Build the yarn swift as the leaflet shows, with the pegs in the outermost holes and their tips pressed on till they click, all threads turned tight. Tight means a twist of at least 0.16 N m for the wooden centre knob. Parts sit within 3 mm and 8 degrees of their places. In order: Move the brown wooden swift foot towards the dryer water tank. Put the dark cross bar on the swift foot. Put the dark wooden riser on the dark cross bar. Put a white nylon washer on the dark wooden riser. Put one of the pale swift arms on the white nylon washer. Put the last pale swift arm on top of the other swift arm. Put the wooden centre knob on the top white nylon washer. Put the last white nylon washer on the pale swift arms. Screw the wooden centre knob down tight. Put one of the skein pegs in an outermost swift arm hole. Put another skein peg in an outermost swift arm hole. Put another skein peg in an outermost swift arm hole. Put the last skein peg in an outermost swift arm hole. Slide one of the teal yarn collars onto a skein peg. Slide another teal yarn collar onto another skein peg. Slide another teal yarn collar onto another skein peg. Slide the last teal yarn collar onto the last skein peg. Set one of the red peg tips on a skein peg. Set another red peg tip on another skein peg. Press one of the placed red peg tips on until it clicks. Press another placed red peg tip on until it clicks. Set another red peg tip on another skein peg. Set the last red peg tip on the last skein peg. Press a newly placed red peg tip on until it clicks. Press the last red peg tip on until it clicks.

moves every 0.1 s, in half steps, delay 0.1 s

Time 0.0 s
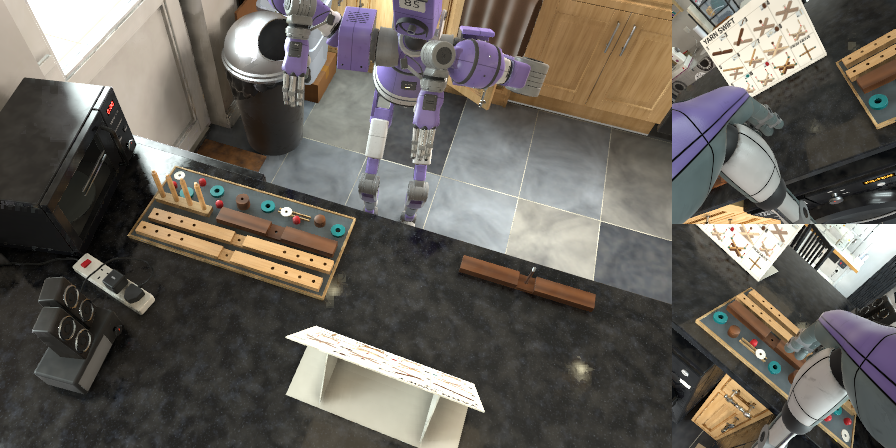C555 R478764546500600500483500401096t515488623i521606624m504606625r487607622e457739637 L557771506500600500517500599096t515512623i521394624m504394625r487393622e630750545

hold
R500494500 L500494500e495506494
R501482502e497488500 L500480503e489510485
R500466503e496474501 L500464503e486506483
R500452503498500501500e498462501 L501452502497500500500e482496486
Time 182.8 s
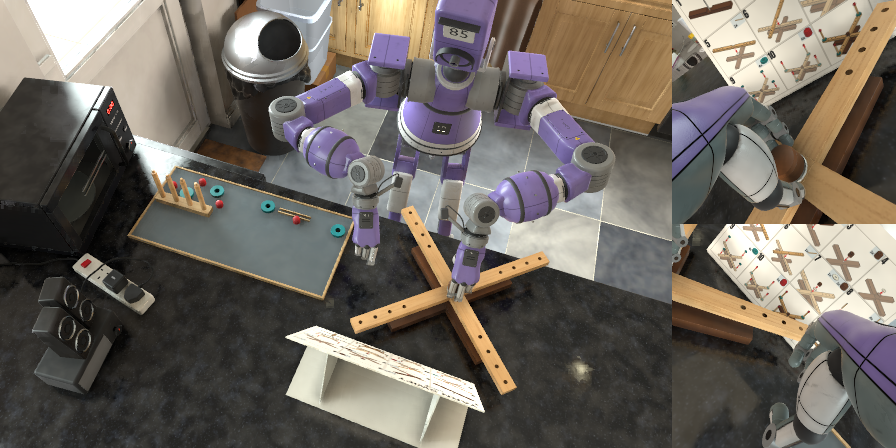C555 R524803438500600500499500400028t516518607i516576607m506544574r490540566e470763516 L579813419499600501511499599039t515480624i524426625m506427625r490459566e654754467

L500500500502394499500
L498502501503396498500e400512488
L500500503502396496500e400508495
L500500503500394497500t500498500i500502500m500502500e402500504
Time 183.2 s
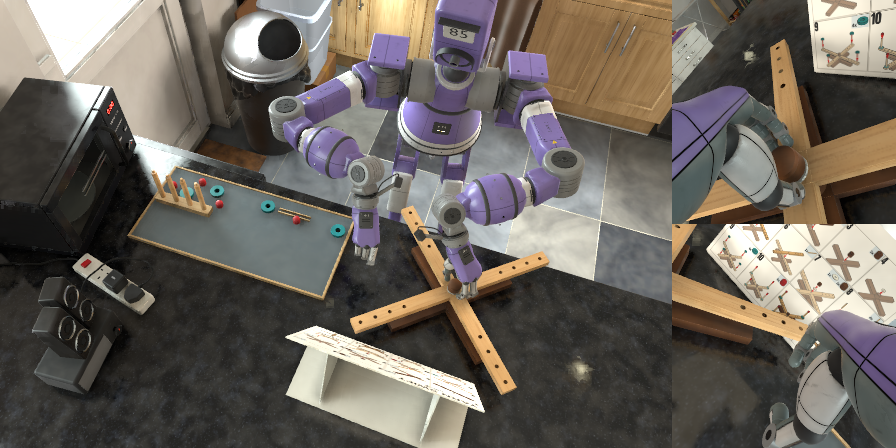C555 R524803438500600500499500400028t516518607i516576607m506544574r490540566e470763516 L579813419498600500436498577039t515480624i524426625m506427625r490459566e634755464

L500500503502394499500t500496500i500505500m500504500e399496511
L500500503502404499500t500496500m500504500e410502516
L498500504502440499500t500496500i500505500m500504500
Lt500497500i500504500m500504500
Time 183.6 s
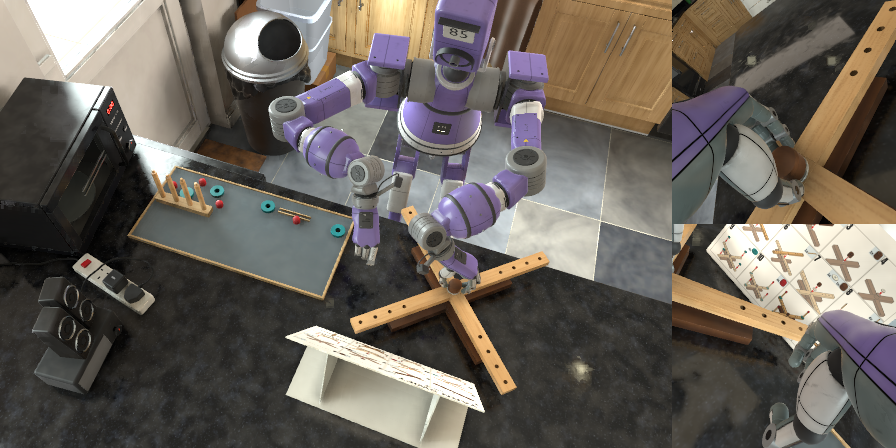C555 R524803438500600500499500400028t516518607i516576607m506544574r490540566e470763516 L579813419498600499400499509032t515477624i524430625m506430625r490459566e614755465

L500500500500498500500t500497500i499500500
Lt500495499i499503499m500502499
Lt502479494i498510497m500508496r500500498
Lt503466488i498518495m500515494r500500497
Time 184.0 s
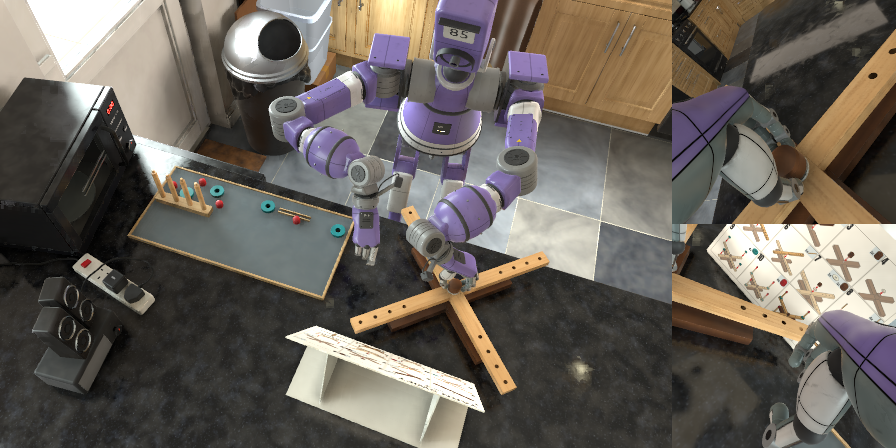C555 R524803438500600500499500400028t516518607i516576607m506544574r490540566e470763516 L579813419499600500400499500029t515476624i524431625m506432625r490459566e611756466

Lt504465486i498519494m500516493
L502500499500524500500i498520494m500516494r500500497
L502500499500566500500t503473491i498516496m500513496r500500497
L500500497500596500500t502479494i498513497m499510497e579462493
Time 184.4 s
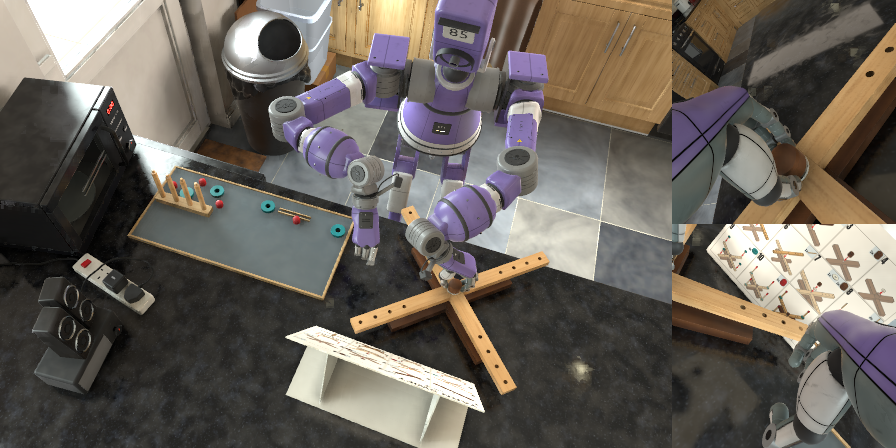C555 R524803438500600500499500400028t516518607i516576607m506544574r490540566e470763516 L579813419499600500400499508025t515473624i524432625m506434624r490459563e613755465

L500500497500604500500t503480494i498512497r500499497
L499500498500604500500t503482495i498510497m500508497
L497500500501602502500t503486496i498508498m500506498r500499497e590480504
L497500500501606502500t502489497i499507498m501504498r500499497
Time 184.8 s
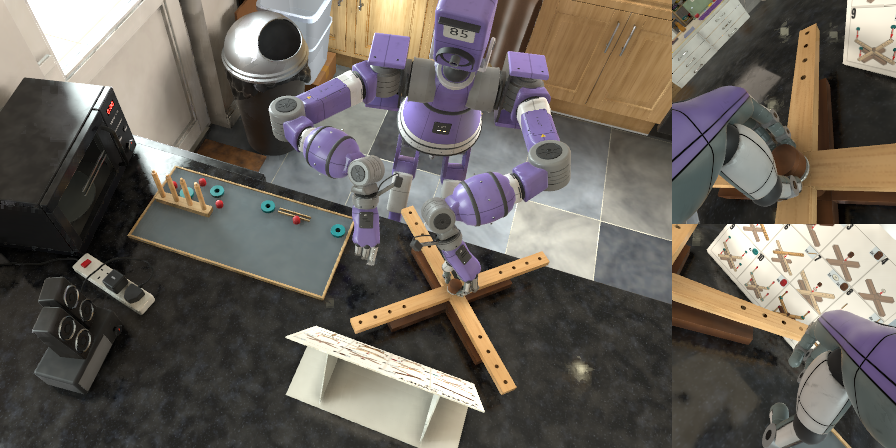C555 R524803438500600500499500400028t516518607i516576607m506544574r490540566e470763516 L579813419500600500432499574026t515474624i524433626m505434625r490459559e631748464

L497500500501604502500i499507498e591496513
L497500500501604502500t502486497i499509498m500506498r500499498
L497500502501604502500t503481495i498511497m500508497e578506520
L497500502501600502500t503477493i498513496m500510496
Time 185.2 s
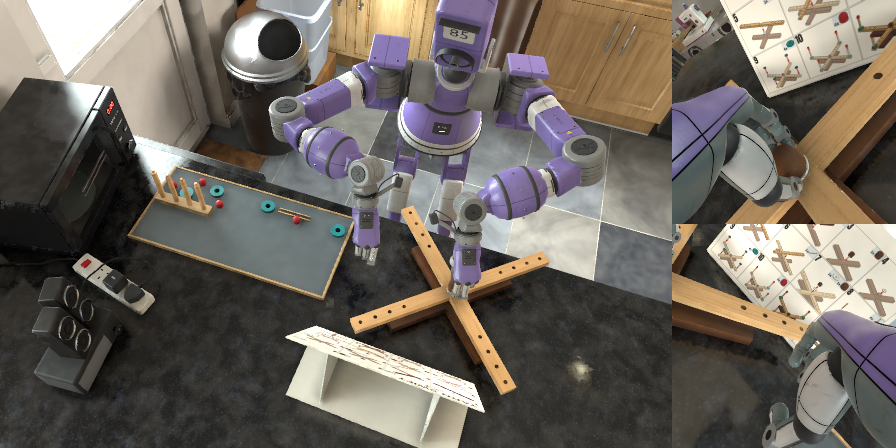C555 R524803438500600500499500400028t516518607i516576607m506544574r490540566e470763516 L579813419500600501505498600027t515475624i524432625m506433625r490458556e650747467

L497500502501588502500e538508512
L498500501501582502500t503479494m500510497
L498500501498578501500t503478493
L498500501498574501500
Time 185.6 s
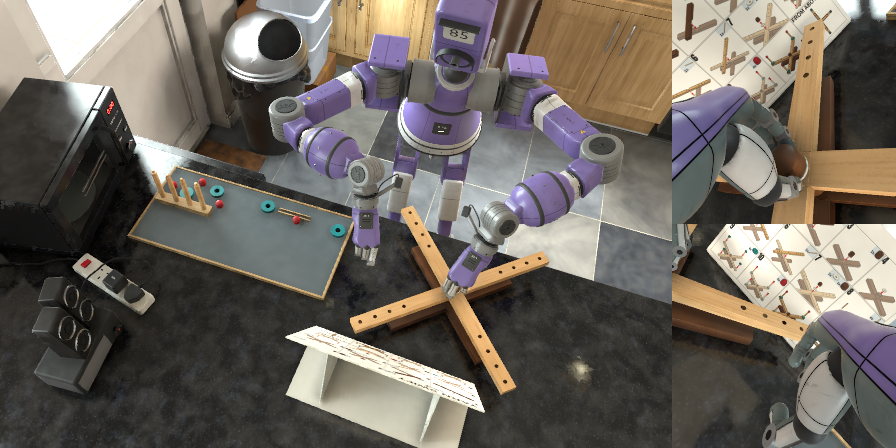C555 R524803438500600500499500400028t516518607i516576607m506544574r490540566e470763516 L579813419501600502568498573026t514474624i524432625m506433624r490457555e660749470

L497500502500578500500e493562490
L498500501502586499500t504480494i498512497m500508497e475578486
L500500503502594499500t503484496i499509498m500506498
L500500503500598500500t501494499i500504499m500502499
